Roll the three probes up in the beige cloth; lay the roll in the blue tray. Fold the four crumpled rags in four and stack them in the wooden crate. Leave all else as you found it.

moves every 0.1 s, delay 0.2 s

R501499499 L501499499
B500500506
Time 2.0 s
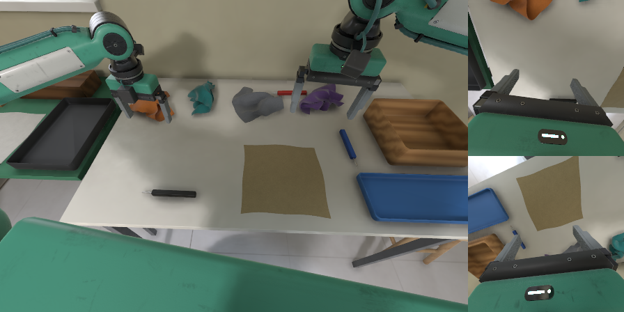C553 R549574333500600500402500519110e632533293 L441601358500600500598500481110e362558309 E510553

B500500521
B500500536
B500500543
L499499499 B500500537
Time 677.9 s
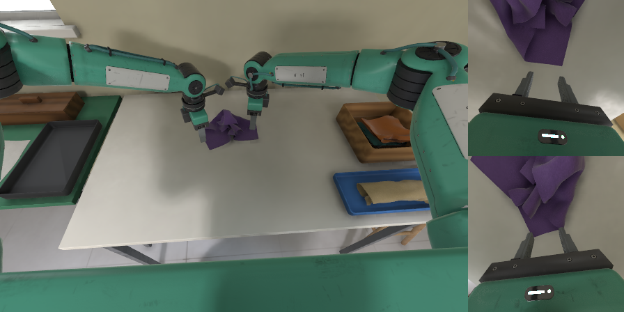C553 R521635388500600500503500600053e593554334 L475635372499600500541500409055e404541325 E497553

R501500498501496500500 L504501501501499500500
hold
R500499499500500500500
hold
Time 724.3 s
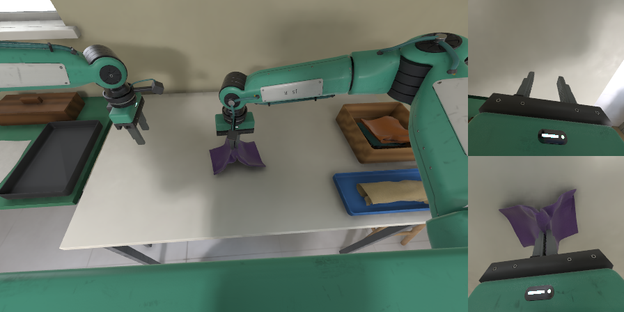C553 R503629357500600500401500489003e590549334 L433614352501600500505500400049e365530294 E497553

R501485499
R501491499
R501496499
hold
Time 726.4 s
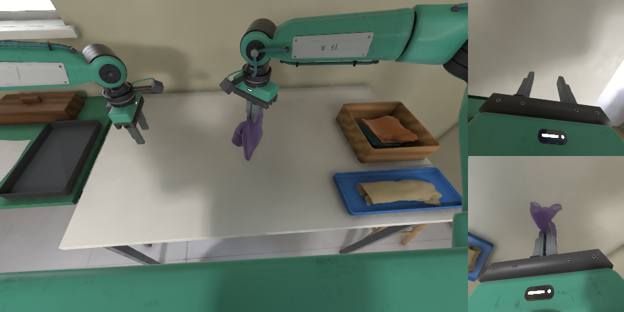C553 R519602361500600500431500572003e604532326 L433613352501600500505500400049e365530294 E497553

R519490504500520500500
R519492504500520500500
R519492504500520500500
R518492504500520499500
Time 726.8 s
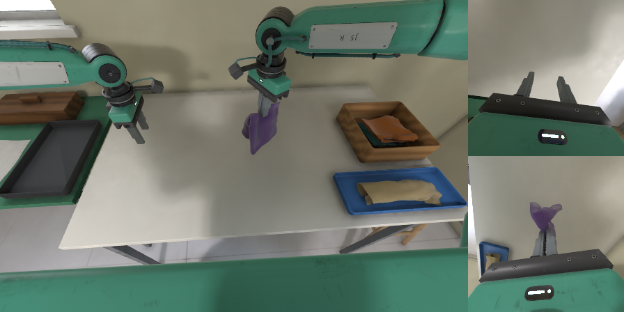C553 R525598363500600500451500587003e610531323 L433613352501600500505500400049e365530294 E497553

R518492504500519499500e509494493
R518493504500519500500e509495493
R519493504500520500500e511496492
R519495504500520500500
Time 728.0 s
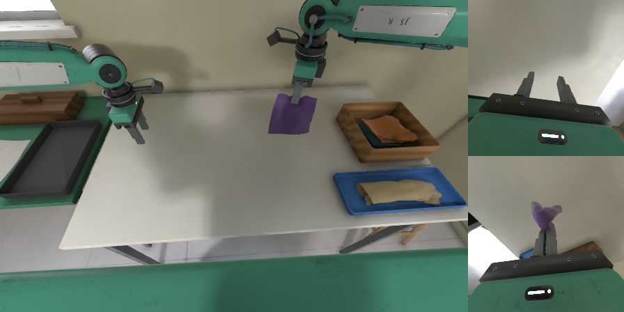C553 R549592369500600500536500593003e623528312 L433613352501600500505500400049e365530294 E497553

R518497503500519500500e506500495
R518498504500520500500e506500495
R518498504500520500500
R519498504500520500500
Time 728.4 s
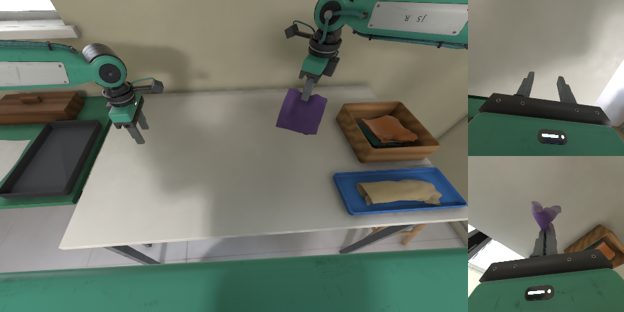C553 R557591371500600500561500579003e627527309 L433613352500600500505500400049e365530294 E497553

R519498504500520500500
R518498504500519499500
R518498503500519499500
R518499504500520500500
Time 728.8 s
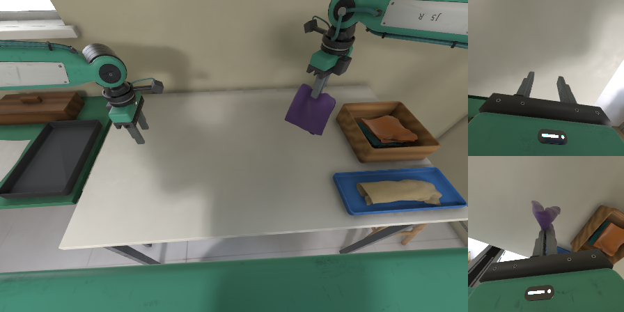C553 R564591373500600500581500558003e630527306 L433613352500600500505500400049e365530294 E497553

R518499504500520500500
R518499504500520500500e503498496
R518499503501519500500
R518498504501519500500
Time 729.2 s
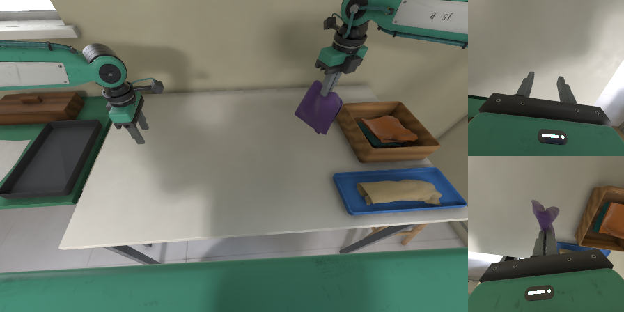C553 R572591375500600500595500532003e632527304 L433613352500600500505500400049e365530294 E497553

R517499503500518499500
R511499502500512500500
R504499500500505500500
hold
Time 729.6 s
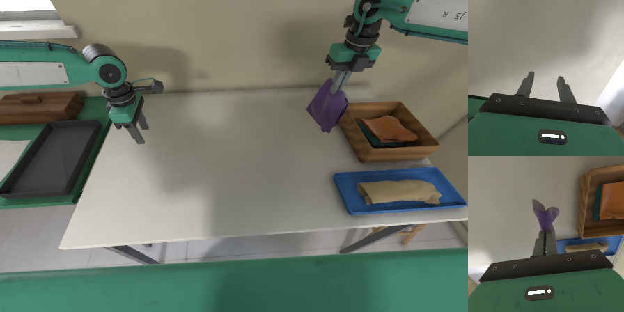C553 R579591377500600500600500506003e634527301 L433613352500600500505500400049e365530294 E497553

hold
hold
hold
R499499499
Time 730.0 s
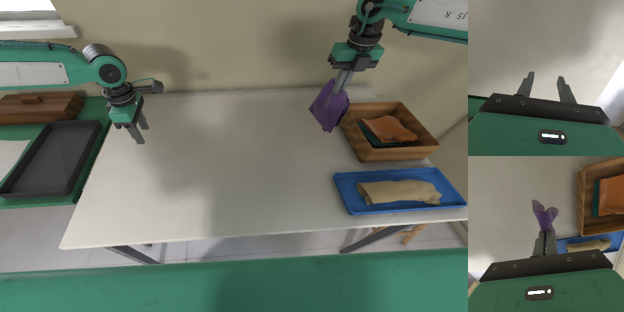C553 R580591377500600500600500504003e634527301 L433613352500600500505500400049e365530294 E497553

R498499499
hold
hold
hold
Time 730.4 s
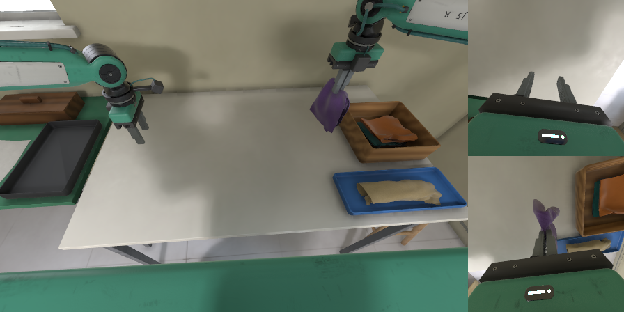C553 R579591377500600500600500505003e634527302 L433613352500600500505500400049e365530294 E497553

hold
hold
hold
hold
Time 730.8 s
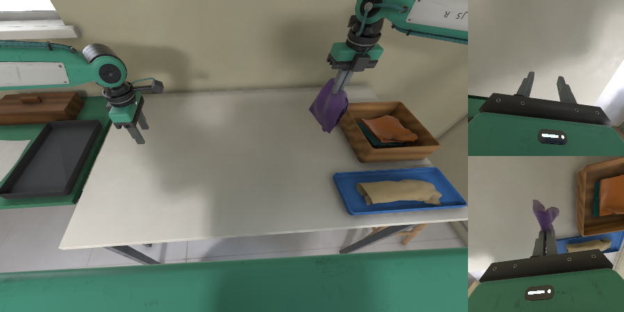C553 R579591377500600500600500505003e634527302 L433613352500600500505500400049e365530294 E497553

hold
hold
hold
hold
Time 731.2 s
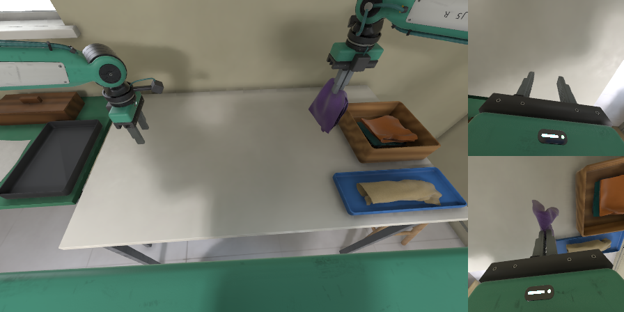C553 R579591377500600500600500505003e634527302 L433613352500600500505500400049e365530294 E497553

hold
hold
R518499500500500497500
R535499501500500494500
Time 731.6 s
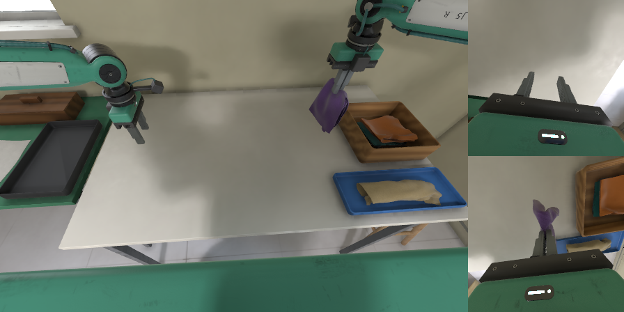C553 R579591377500600500600500505003e634527302 L433613352500600500505500400049e365530294 E497553

R544499501501500494500e509501490
R544499501501500493500e508500490
R543498501501500493500e507501492
R542498501500500493500
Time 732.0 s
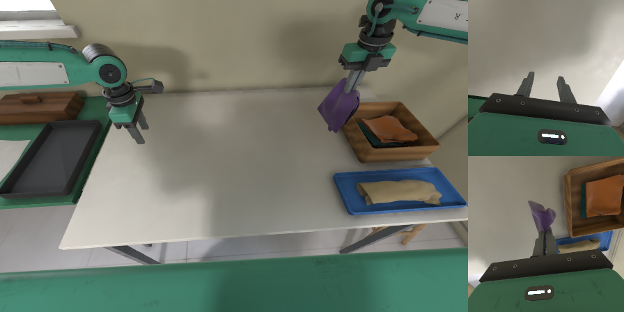C553 R596591377508600501600492505003e638527297 L433613352500600500505500400049e364530294 E497553

R542498501500500493500
R542499501501500492500
R541499502501500492500e507509495
R540499501501500491500e506510497
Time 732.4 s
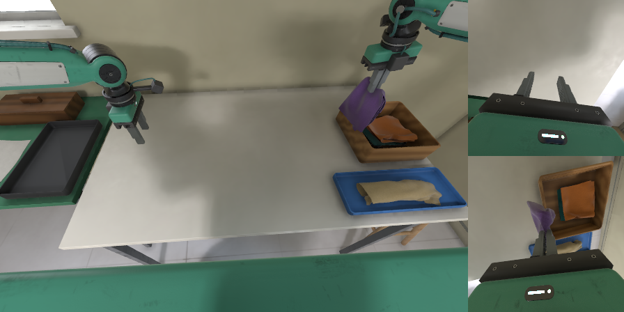C553 R614591378518598501598482505003e642529293 L433613352500600500505500400049e364530294 E497553

R540499501500501491500
R538499501501500491500
R538499501501500491500
R538499501501500491500
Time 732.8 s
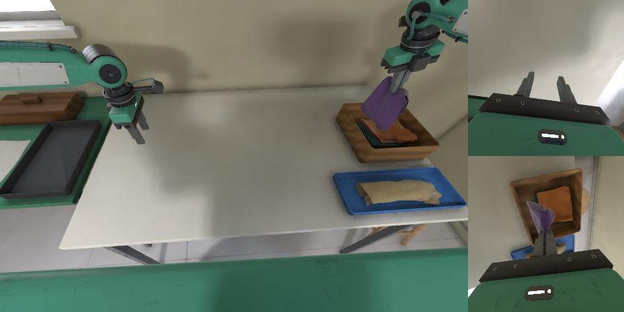C553 R631591379530595501595470504003e645532290 L433613352500600500505500400049e364530294 E497553

R539498501501500491500
R540499501500500491500e503509499
R543501502500500492500
R546504502501500492500
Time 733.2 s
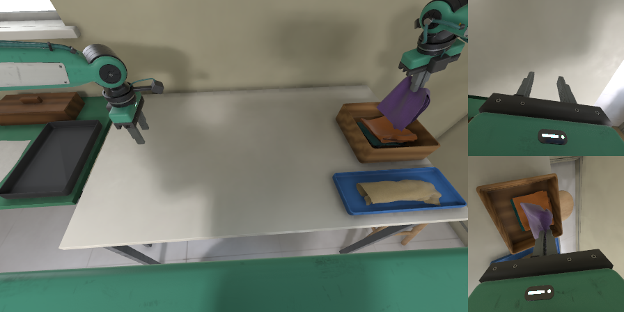C553 R646591380541591502591459504003e647535288 L433613352500600500505500400049e364530294 E497553

R547504502501500493500
R547505501501500493500e503513500
R547508501
R545513501
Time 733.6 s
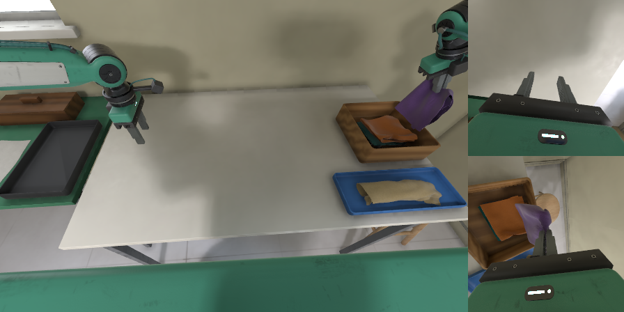C553 R665593381550587502587450504003e648539287 L433613352500600500505500400049e364530294 E497553

R536520501
R525527501
R508531500
R492530498
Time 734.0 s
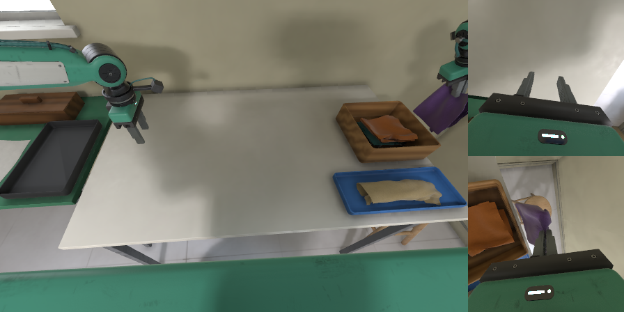C553 R684602382552585502585448504003e649544288 L433613352500600500505500400049e364530294 E497553

R480526497
R472521497
R469516497
R468512497
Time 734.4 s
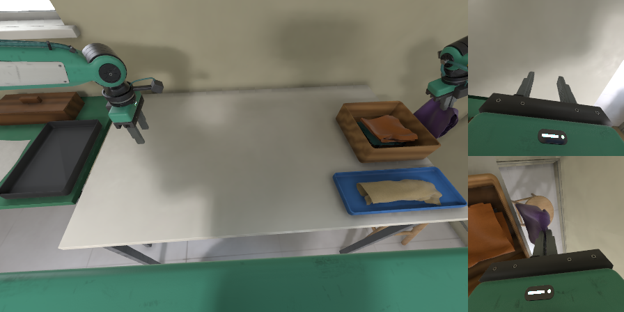C553 R679613381552585502585448504003e649547288 L433613352500600500505500400049e364530294 E497553

R469510497500500502500
R470508498500500503500e496499506
R472507498499500505500e495498508
R474506498499500505500
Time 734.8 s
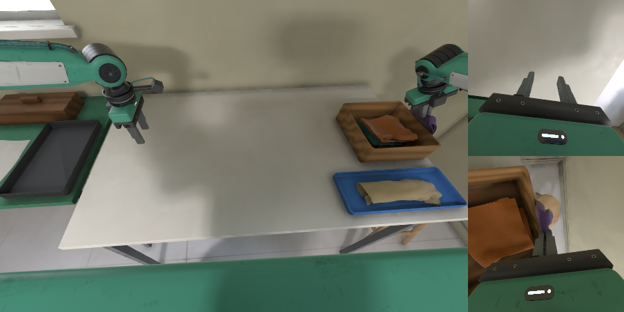C553 R665619381550586503586450504003e648548289 L433613352500600500505500400049e364530294 E497553

R483504497
hold
hold
hold
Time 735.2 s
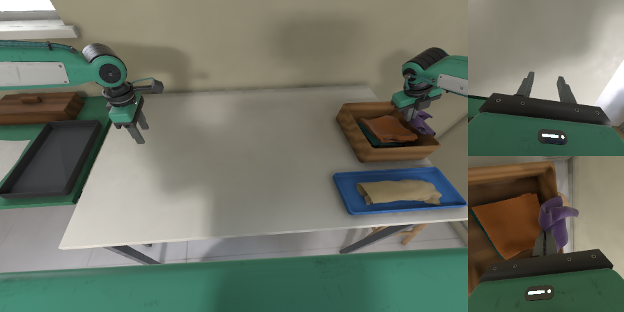C553 R658621380547588502588453504003e648548290 L433613352500600500505500400049e364530294 E497553

hold
R499498500
hold
hold
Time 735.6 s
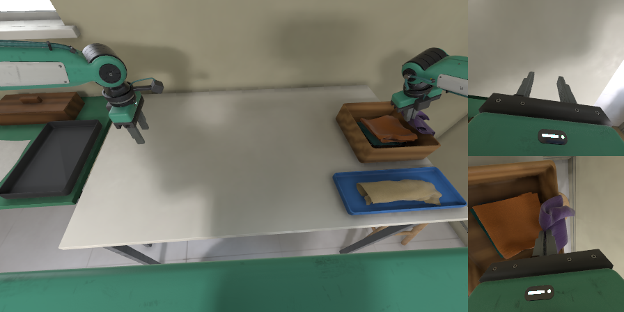C553 R658621380546589502588454504003e648548290 L433613352500600500505500400049e364530294 E497553

R499498499
hold
hold
hold
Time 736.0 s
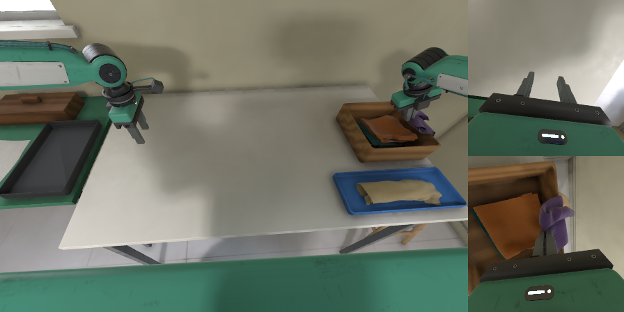C553 R658621380546589502588454504003e648548290 L433613352500600500505500400049e364530294 E497553

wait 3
R490503498500500503500
R480507498500500505500
R477510498500500505500
R478511498500500505500
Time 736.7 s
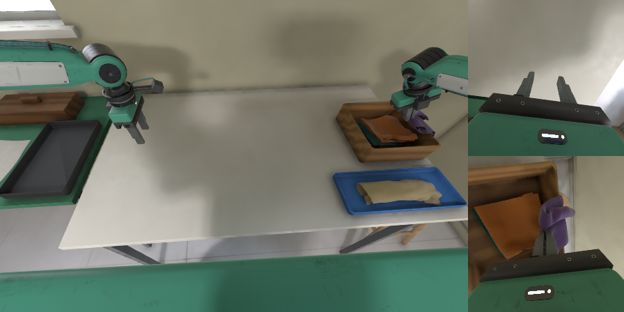C553 R655622380544590502590456504003e648548291 L433613352500600500505500400049e364530294 E497553

R480511497500500506500
R481510498500500506500
R482509498500500506500
R483507498500500505500
